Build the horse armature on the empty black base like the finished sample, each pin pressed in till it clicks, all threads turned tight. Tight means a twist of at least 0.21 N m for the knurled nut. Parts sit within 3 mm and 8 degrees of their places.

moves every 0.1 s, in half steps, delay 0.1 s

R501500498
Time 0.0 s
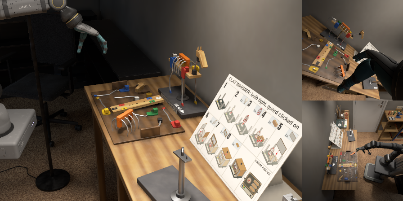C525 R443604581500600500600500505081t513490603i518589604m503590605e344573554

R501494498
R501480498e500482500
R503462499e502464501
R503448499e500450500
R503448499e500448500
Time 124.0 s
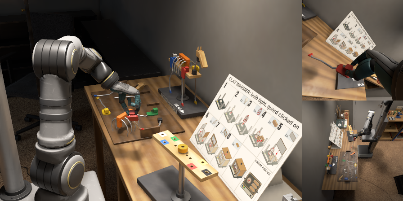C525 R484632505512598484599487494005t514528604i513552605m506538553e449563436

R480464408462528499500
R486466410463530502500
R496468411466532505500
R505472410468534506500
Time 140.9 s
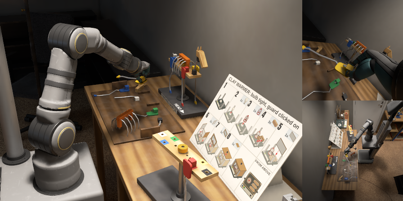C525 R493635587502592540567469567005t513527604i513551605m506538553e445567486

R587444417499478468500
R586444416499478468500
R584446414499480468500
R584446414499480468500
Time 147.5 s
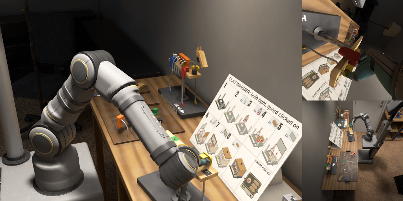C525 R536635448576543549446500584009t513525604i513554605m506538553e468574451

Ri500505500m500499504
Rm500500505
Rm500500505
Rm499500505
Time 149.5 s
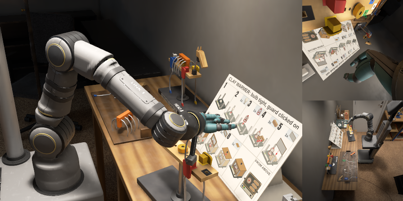C525 R554612456598511514484521596017t513519604i513560605m505536562e452565459

R553496572506540494500
R551504582510542502500
R546510589512540507500
R541516592513540511500
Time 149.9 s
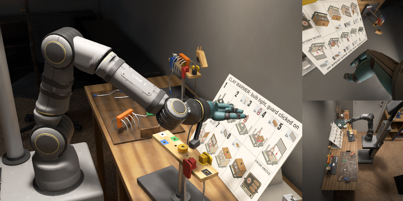C525 R564611467599508491508517598017t513519604i513560605m505536562e448564462

R529526596514536516500
R518534598513530522500
R501546603511522527500
R488552604509514533500
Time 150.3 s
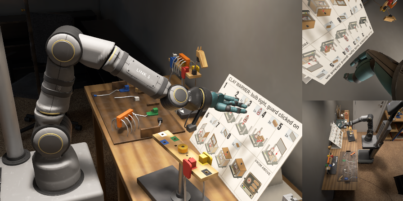C525 R568616483594519471527511596017t513519604i513560605m505536562e449564466

R476560606510510538500
R470564606511508540500
R468568605510506542500
R466568605510504542500
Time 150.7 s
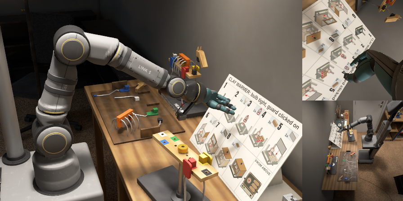C525 R564627501585541467530512594017t513519604i513560605m505536562e451565471

R469566604510504542500
R468564601509504539500
R472558590509504535500
R477548575507504528500
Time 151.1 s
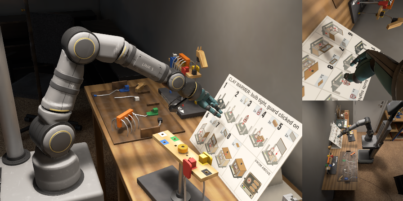C525 R557640520571563468529514594017t513519604i513560605m505536562e455568480

R485534552505504521500
R490522533503502514500
R494512517
R498504506
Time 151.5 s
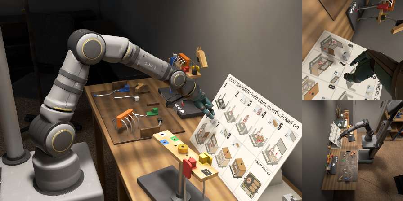C525 R554646529562572469529515594017t513519604i513560605m505536562e457571486

hold
hold
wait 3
R501500496
hold
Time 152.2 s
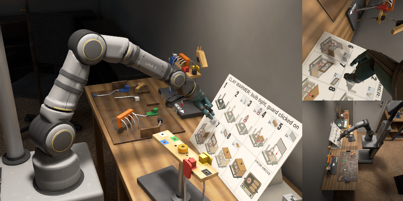C525 R554646529562572469529515594017t513519604i513560605m505536562e458571487

hold
hold
B500501500
B500510500
B500524500
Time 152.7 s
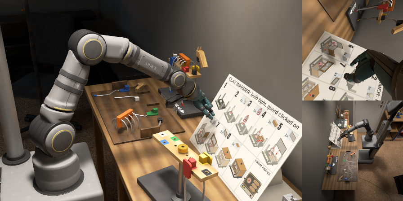C525 R554646529562572469529515594017t513519604i513560605m505536562e457571487

B500536500
B500537501
B500526501
hold
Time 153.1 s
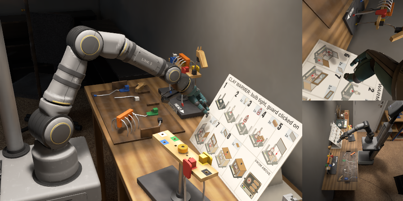C525 R550646541562572469529515594017t513519604i513560605m505536562e454571498

hold
hold
hold
hold
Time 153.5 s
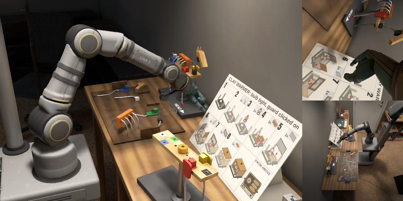C525 R549646542562572469529515594017t513519604i513560605m505536562e453571500

hold
hold
R496502505501498503500
R488504515502496507500
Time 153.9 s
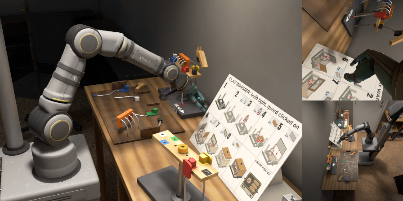C525 R549646543562572469529515594017t513519604i513560605m505536562e453571500

R479508529502492513500
R469510544503488520500
R457516561504484529500
R446520574506482536500
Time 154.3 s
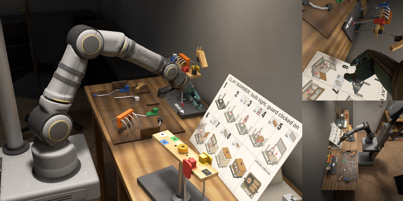C525 R545648549557578473523516596017t513519604i513560605m505536562e454571500

R440522583505478538500
R439522586507478541500
R436524588507476541500
R436526588507478541500
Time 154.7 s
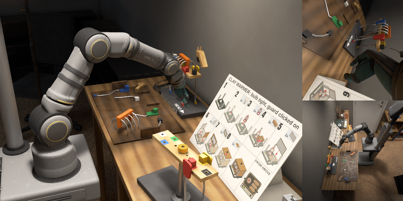C525 R534653564540590482507517598017t513519604i513560605m505536562e459574501

R436526588507478541500
R438526590507478541500
R438526590508476541500
R438526588508476541500
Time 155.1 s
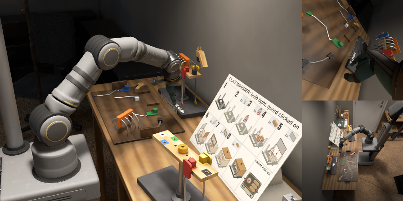C525 R520658582516598490487512598017t513519604i513560605m505536562e467584508

R440528585507478541500
R444530580505480538500
R452538568506484532500
R464542553506486524500
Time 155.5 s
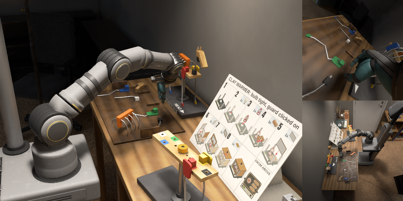C525 R510663595496600494474505596017t513519604i513560605m505536562e472595514

R475544534505492517500
R487540519503494510500
R493532508
R499522502
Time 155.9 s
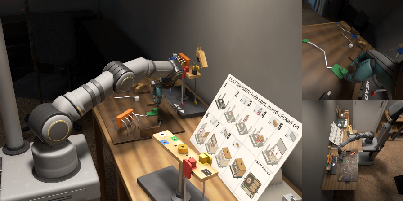C525 R506670601487599495468500595017t513519604i513560605m505536562e474607520

R500512500
hold
hold
hold
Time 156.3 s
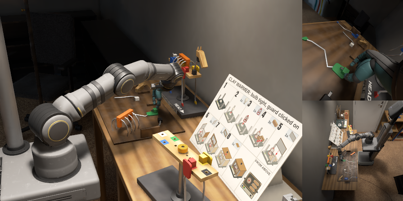C525 R505673602487599495468500595017t513519604i513560605m505536562e475610521

R501502498
R501506496
R501514496
R499522497502502501500
R499524497
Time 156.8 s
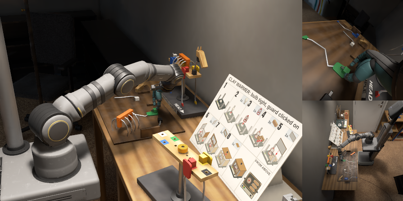C525 R506674602487599496468500595017t513519604i513560605m505536562e475610521

R501524498
R501518498
R501512498
hold
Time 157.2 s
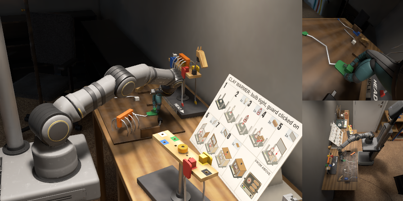C525 R505678602487599496469499595017t513519604i513560605m505536562e475611520

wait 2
Rt500502500i500497500
Rt500504500i500495500
Ri500495500
Rt500504500i500495500
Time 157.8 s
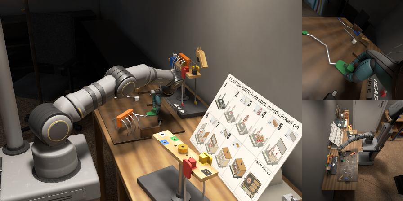C525 R505679602487599496469499595013t513521604i513557605m505536562e475612521

Rt500503500i500495500
Rt499503500i500494500
Rt500503500i501494500
Rt500504499i501494498
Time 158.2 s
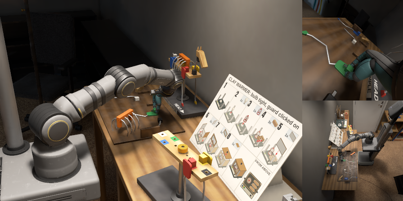C525 R505679602487599496469499595008t513524604i513552606m505536562e475612521

R501500498t502514496i503485494m500500498
Rt502524491i504477489m500500497
Rt503526489i504476488
Rt503527489i504475488m500500497
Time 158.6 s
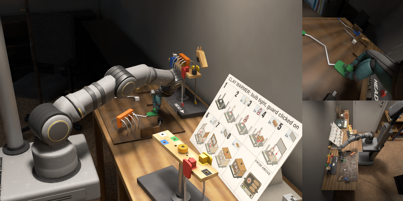C525 R505679602487599496469499595006t513525604i514550605m505537561e475612521

Rt503526489
Rm500500497
hold
hold
R501494498m500500498
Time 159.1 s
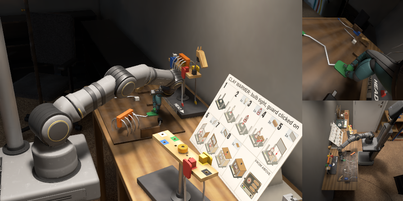C525 R505679601487599496469499595005t513526604i514550605m505537557e475612521

R501488498
R501474498
R503460497m500500498
R509444488499504496500
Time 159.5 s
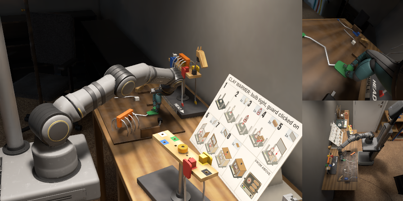C525 R505676602487599496469499595005t513526604i513550605m505537555e475611520

R516434480501508492500
R525428466501516485500t504525489m500501499
R535430455503520480500e476408461
R543436445503526474500e468404454
